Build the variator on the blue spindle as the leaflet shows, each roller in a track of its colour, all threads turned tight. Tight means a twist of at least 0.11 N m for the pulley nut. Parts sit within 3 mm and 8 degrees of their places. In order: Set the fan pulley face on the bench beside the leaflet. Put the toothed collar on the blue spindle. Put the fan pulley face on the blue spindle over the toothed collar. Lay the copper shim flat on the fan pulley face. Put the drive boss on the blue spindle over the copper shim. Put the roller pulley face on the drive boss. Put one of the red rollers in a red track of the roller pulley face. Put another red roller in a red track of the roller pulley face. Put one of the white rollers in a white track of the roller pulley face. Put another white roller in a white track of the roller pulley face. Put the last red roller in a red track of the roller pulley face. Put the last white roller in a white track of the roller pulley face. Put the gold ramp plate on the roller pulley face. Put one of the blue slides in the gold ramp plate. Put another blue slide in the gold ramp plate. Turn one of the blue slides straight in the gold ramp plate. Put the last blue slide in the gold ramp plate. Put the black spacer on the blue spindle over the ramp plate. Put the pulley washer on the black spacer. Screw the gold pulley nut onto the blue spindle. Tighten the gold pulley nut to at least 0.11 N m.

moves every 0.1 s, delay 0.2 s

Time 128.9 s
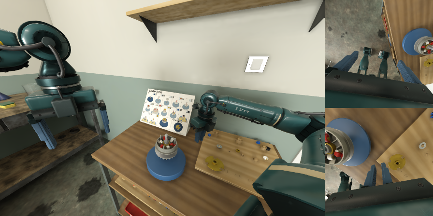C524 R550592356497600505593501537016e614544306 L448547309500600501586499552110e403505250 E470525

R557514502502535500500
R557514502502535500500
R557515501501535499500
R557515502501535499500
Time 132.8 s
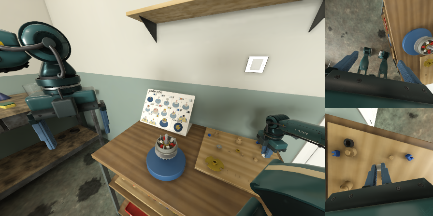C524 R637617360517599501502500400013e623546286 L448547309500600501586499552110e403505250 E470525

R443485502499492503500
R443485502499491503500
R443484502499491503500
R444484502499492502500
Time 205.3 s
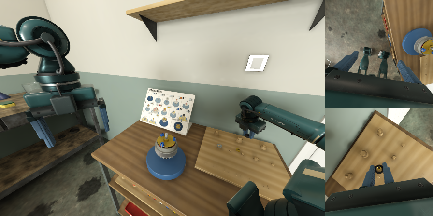C524 R614593370539590517539500408021e621551291 L448546309500600501586499552110e403504249 E470525

R443491491499484501500
R443491491499484501500
R443491491499484500500
R443491491499484500500
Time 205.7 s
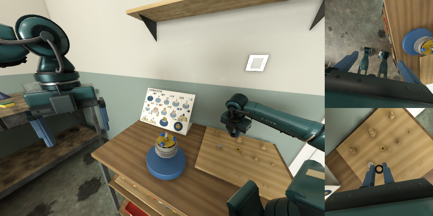C524 R590588367535590525559500419021e620550295 L448545309500600501586499552110e403504249 E470525

R444490491500484500500
R444490491500484501500
R444490491500484501500
R444490492499485500500e476482530
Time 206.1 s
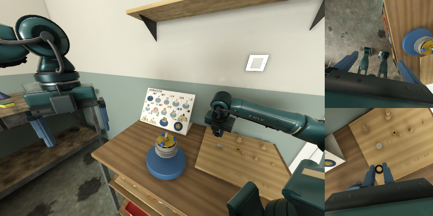C524 R567584363528590532576500435021e615545305 L448545309500600501586499552110e403504249 E470525

R444490492499485500500e474478530
R445489492500484500500
R445490491500484500500
R444490491500484500500
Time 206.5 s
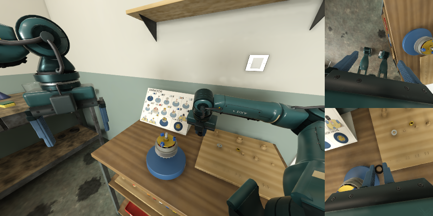C524 R544580359520591537588499453021e605538317 L448545309500600501586499552110e403504249 E470525

R444490491500485501500
R446490491500485501500e462482520
R454493493500487500500e466485516
R466498495500490500500e474490511
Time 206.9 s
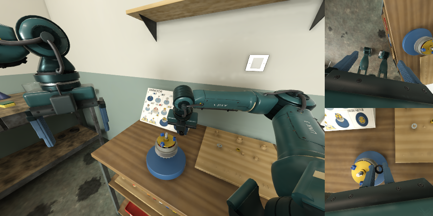C524 R517576354510591541597500477021e586529330 L448545309500600501586499552110e403504249 E470525

R481502497
R493502499500498501500
L500500500
hold
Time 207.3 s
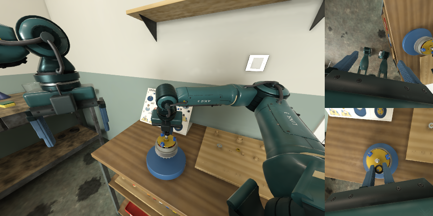C524 R505575352506591542599499488021e578526333 L448545309500600501586499552110e403504249 E470525

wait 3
R500499500
R501499500
hold
hold
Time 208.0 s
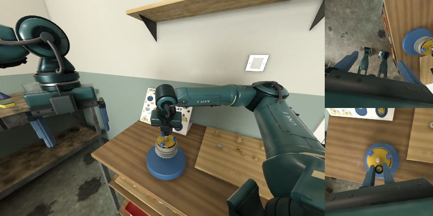C524 R505575352505591542599500489021e578526333 L448545309500600501586499552110e403504249 E470525

hold
R500501508
R500502515
R501503517
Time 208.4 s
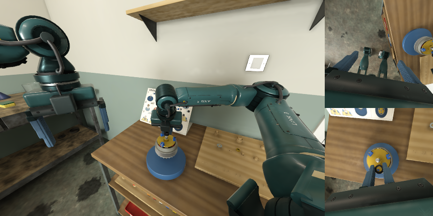C524 R505575352505591542599500489021e578526333 L448545309500600501586499552110e403504249 E470525

R501503514501500500500
R500505508
R500507503
R500510500
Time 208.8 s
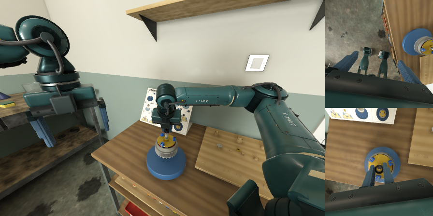C524 R505577358505591542599500489021e578528333 L448545309500600501586499552110e403504249 E470525

R500513500
R500515500
R500515500
R500513500
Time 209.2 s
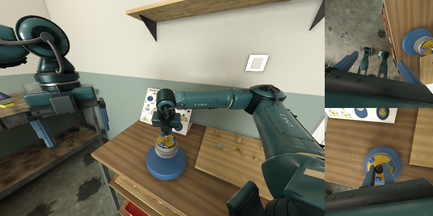C524 R505582358505590542599500489021e578530333 L448545309500600501586499552110e403504249 E470525

R500510500
R500507500
R500503500
hold
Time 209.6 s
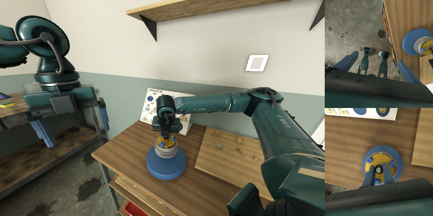C524 R505586358505590542599500489021e578532334 L448545309500600501586499552110e403504249 E470525

hold
R500500500500500500516
hold
hold
hold
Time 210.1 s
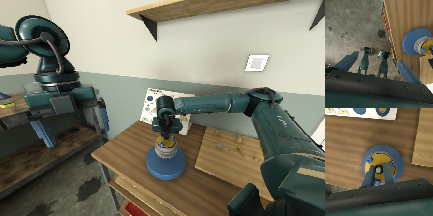C524 R505586358505590542599500489027e578532334 L448545309500600501586499552110e403504249 E470525

R500493500
R500481501
R502467501e503487496
R506456501499499500500e506483493
